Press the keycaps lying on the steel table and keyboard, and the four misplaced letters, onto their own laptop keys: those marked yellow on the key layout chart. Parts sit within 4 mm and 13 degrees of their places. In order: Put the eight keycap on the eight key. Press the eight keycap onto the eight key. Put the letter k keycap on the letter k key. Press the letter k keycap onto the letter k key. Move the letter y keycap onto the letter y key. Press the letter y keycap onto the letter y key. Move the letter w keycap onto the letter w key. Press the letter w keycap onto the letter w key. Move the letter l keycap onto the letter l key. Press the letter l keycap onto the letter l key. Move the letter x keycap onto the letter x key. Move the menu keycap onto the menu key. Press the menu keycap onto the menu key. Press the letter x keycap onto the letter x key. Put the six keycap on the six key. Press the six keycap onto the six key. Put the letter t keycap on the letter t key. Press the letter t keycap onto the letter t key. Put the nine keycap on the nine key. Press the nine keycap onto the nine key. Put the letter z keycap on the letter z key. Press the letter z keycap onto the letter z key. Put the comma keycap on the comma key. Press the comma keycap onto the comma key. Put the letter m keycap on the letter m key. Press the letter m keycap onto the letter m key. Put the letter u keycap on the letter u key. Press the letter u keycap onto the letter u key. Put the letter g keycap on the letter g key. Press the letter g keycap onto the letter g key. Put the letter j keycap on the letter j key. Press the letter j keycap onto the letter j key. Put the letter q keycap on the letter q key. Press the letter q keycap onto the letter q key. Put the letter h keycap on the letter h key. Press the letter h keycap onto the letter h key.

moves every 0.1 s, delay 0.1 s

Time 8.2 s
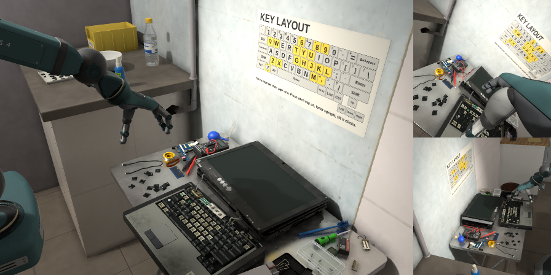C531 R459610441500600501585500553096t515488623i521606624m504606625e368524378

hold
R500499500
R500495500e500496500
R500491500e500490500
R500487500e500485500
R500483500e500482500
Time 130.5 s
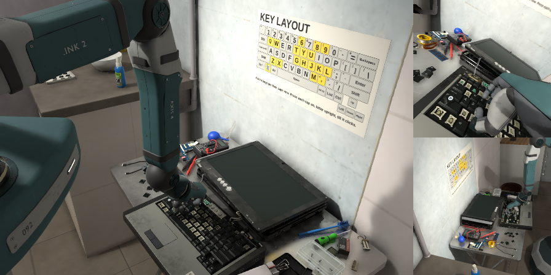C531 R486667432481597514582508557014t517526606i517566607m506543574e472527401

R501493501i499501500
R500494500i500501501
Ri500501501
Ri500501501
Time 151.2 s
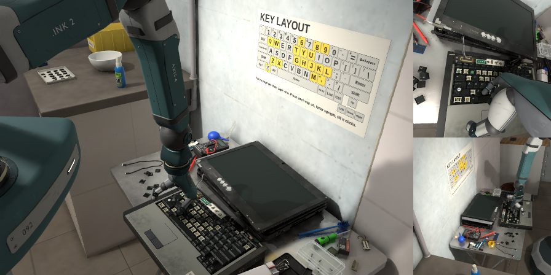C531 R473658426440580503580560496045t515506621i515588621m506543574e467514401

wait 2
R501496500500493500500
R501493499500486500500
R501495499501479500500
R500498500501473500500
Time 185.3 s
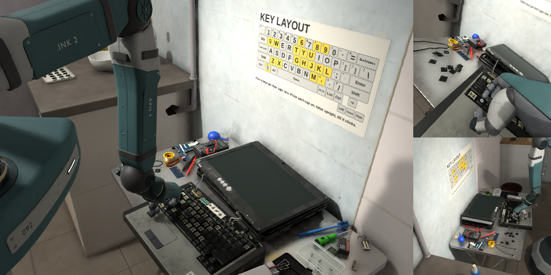C531 R469667430479597512574508567015t517526606i517568608m506543574e463526407

R501495500
hold
R500499500
hold
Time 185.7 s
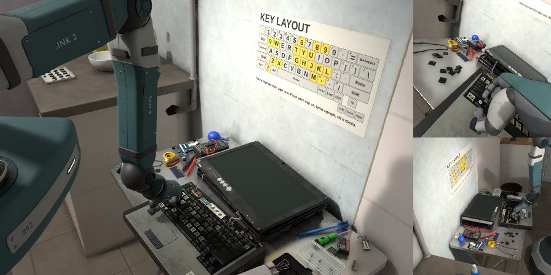C531 R469665430479597512574508567015t517526606i517568608m506543574e463525406

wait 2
R495504497504504502500
R490506495507507503500
R493505496505505502500
R498504499
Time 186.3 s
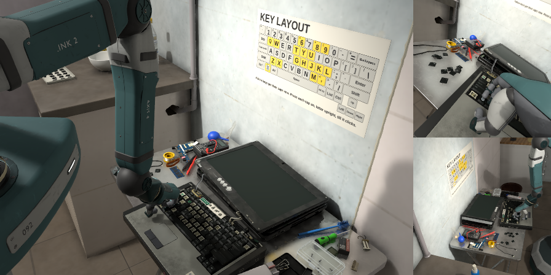C531 R467666429478596518577506563015t517526606i517568608m506543574e463527407

hold
R500501500
hold
R499501500
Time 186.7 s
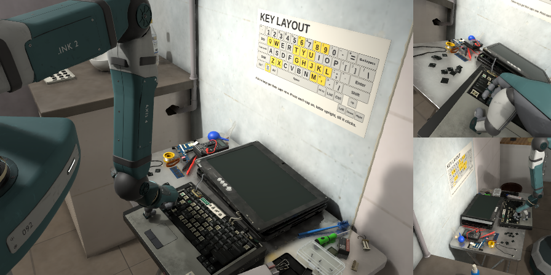C531 R466667429478595519578506562015t517526606i517568608m506543574e463529407

hold
R500502500
Ri500499500
hold
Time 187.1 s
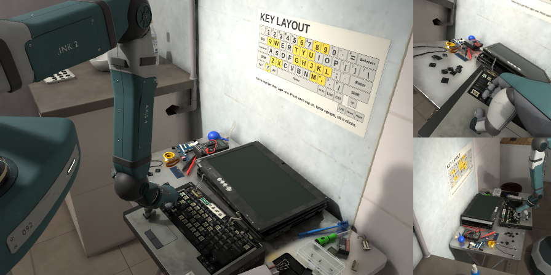C531 R466668429478595520578506562015t517526606i517568607m506543574e463529407

hold
R502497499
R508493497498501500500
R522493495496501499500i499501500
R532495493494501498500i500501500
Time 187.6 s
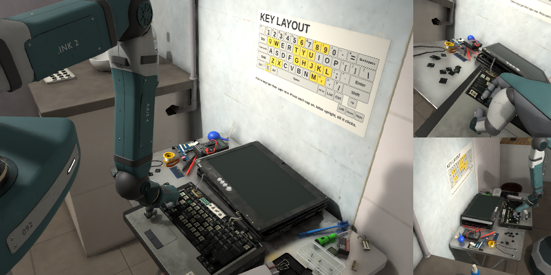C531 R468666429478596519579506562015t517526606i517567608m506543574e464528407

R524498495
R510499498
hold
R501500499500500500500
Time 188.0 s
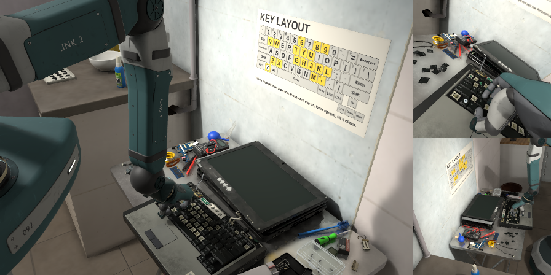C531 R477665427480597513579508560015t517526606i517568608m506543574e469525403

hold
hold
hold
R500502499
R500505498
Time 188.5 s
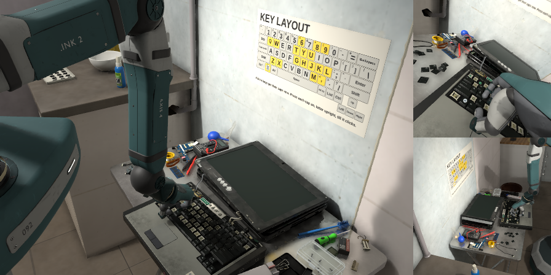C531 R477665427480597513579508560015t517526606i517568608m506543574e469525403

R499504498
hold
R499500499
R500501499
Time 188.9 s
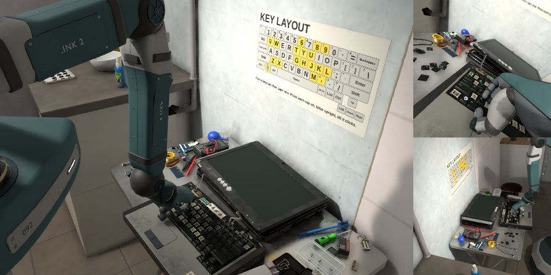C531 R477667426480597513579508560015t517526606i517568608m506543574e469526403

hold
R500501500
hold
R501500500
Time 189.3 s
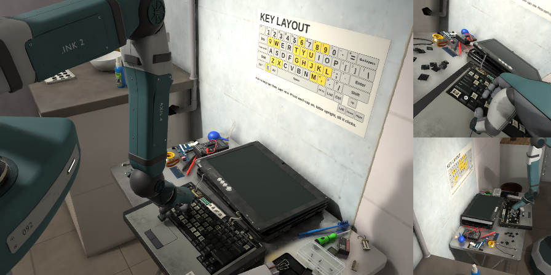C531 R477667426480597513580508560015t517526606i517568608m506543574e469526403

hold
R501500501
hold
hold
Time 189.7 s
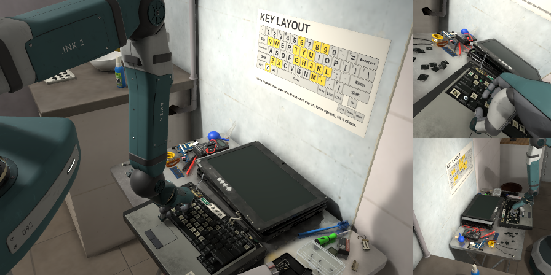C531 R477667426480597513580508560015t517526606i517568608m506543574e470527403

hold
Ri499499500
hold
R500501500500500500500i500499500
hold
R501500500
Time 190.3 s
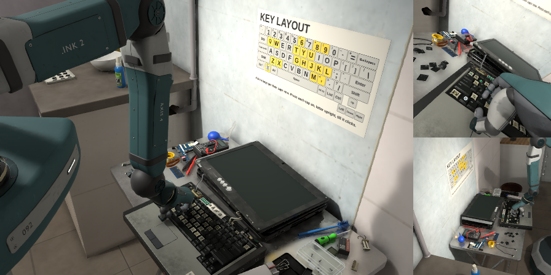C531 R477667426480597513580508560015t517526606i517567607m506543574e470527403

hold
R500500500
Ri499501501
hold
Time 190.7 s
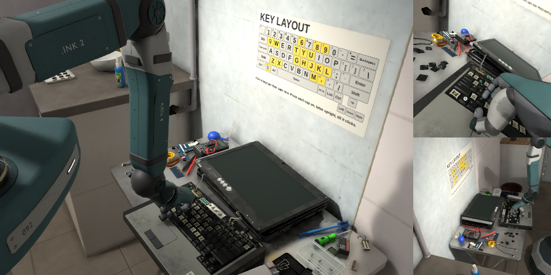C531 R478667426480597513580508560014t517526606i517567607m506543574e470527403

hold
hold
hold
hold
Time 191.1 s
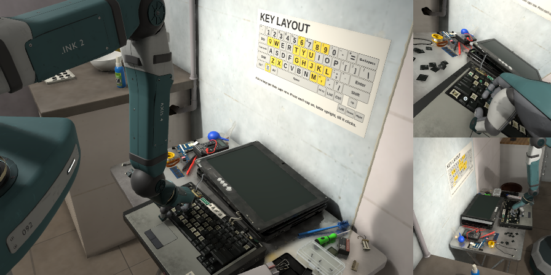C531 R477667426480597513580508560015t517526606i517567608m506543574e470527403

hold
R499500501
R499499501i499501500
R499498500
R500498500
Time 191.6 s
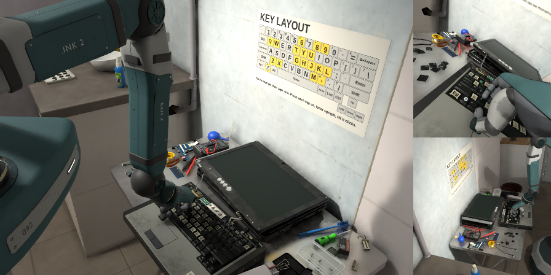C531 R477667426480597513579508560015t517526606i517568608m506543574e469526403

R500497500i500500499
R501496500
R501495501
hold
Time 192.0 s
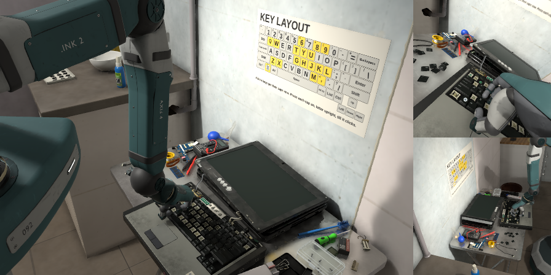C531 R477666426480597513579508560015t517526606i517568607m506543574e469525403

hold
hold
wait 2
R495503497502501500500
R491507494504502500500
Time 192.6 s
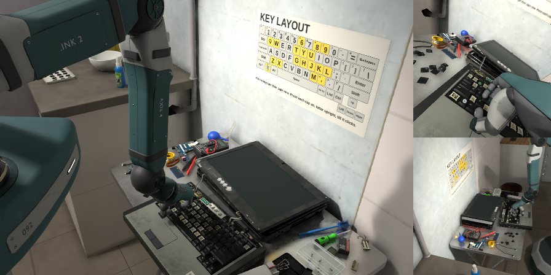C531 R477665427480597513579508560015t517526606i517568607m506543574e469524403

R493506496
R497503499
R499502500
hold
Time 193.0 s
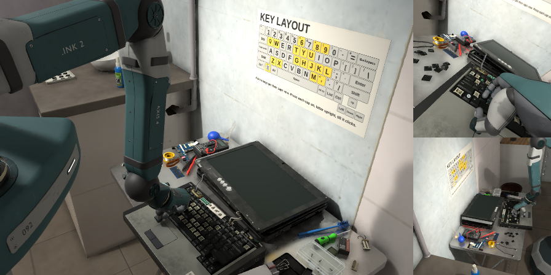C531 R475667425481597517581506559015t517526606i517568607m506543574e469528403

R500501500i500500501
hold
R500501500
Ri500500501
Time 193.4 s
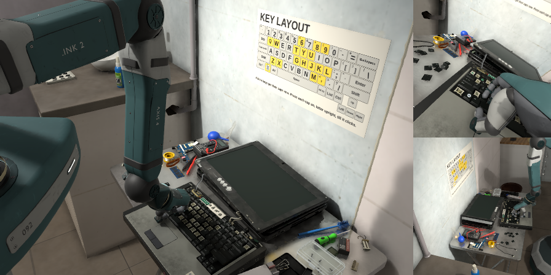C531 R475668425481597517581506559015t517526606i517568607m506543574e469528404

hold
hold
R500499500
R500496500
R502494501500501500500
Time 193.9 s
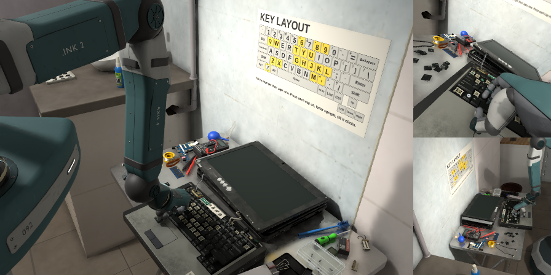C531 R475667425481597517581506559015t517526606i517568608m506543574e469528403

R504494502
R503497501500501500500
Ri500500499
hold
